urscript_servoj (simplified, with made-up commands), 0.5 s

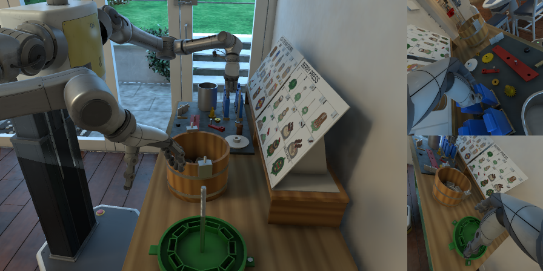R joints -10 88 12 131 97 -56 -11, 461 -408 1055, 0 0 -100, 68 73 0, 104, tips 9 -10 133, 25 112 135, 6 113 135, -11 113 131. L joints 27 58 -14 97 96 -87 -58, 577 394 940, 0 0 -100, -12 99 0, 11, tips 15 -31 134, 17 -68 135, 7 -48 73, -11 -43 65. Torso joints 775. Base. Camera 653 -925 1463, -12 86 -50, 99 15 2
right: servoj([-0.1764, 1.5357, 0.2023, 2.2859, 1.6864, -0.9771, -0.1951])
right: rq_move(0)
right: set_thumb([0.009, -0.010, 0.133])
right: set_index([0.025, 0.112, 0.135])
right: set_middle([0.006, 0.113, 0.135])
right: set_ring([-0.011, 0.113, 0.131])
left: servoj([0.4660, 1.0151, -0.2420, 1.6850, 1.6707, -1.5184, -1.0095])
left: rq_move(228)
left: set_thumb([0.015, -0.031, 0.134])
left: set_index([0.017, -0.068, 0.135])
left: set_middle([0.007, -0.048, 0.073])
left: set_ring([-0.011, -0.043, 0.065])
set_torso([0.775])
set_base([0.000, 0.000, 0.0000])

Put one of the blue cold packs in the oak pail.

right: servoj([-0.1781, 1.5352, 0.2039, 2.2859, 1.6866, -0.9772, -0.1957])
right: set_middle([0.007, 0.113, 0.135])
left: servoj([0.4783, 1.0314, -0.2274, 1.7742, 1.6892, -1.5230, -0.9099])
left: rq_move(255)
left: set_thumb([0.016, -0.043, 0.131])
left: set_index([0.018, -0.057, 0.132])
left: set_middle([0.007, -0.048, 0.069])
left: set_ring([-0.011, -0.045, 0.061])
